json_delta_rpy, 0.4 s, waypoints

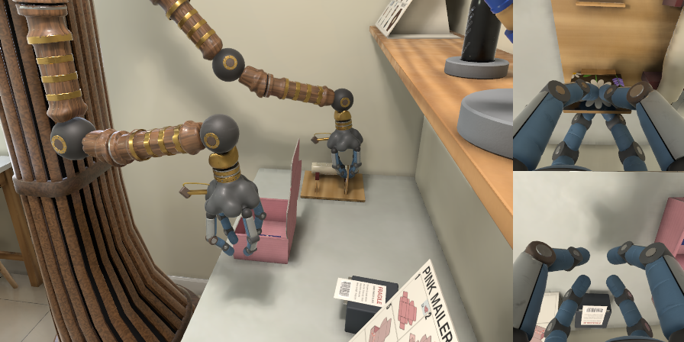R 529 -314 936, 11 7 -99, 69 71 12, 40, tips 0 -30 179, 29 0 179, 0 30 179, -30 0 179. L 791 342 848, 14 1 -99, -73 68 -9, 7, tips 0 13 179, 13 1 177, -1 -13 179, -14 -2 179. Base. Camera 735 -1123 1490, -18 90 -40, 98 19 -2

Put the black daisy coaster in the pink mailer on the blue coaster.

{"right": {"position": {"x": -0.3, "y": -0.2, "z": 0.0}, "grip": 0.21, "thumb": {"thumb_x": 0.0, "thumb_y": -0.3, "thumb_z": 0.1}, "index": {"index_x": 0.4, "index_y": 0.0, "index_z": 0.2}, "middle": {"middle_x": 0.0, "middle_y": 0.4, "middle_z": 0.2}, "ring": {"ring_x": -0.2, "ring_y": 0.0, "ring_z": -0.4}}, "left": {"position": {"x": -6.5, "y": -7.4, "z": 59.7}, "rotation": {"roll": 0.0, "pitch": -0.1, "yaw": -0.1}, "grip": 0.00, "thumb": {"thumb_x": 0.0, "thumb_y": -8.6, "thumb_z": -4.6}, "index": {"index_x": -7.0, "index_y": -4.0, "index_z": -4.0}, "middle": {"middle_x": 1.6, "middle_y": 12.4, "middle_z": -6.3}, "ring": {"ring_x": 11.7, "ring_y": 3.1, "ring_z": -6.2}}}
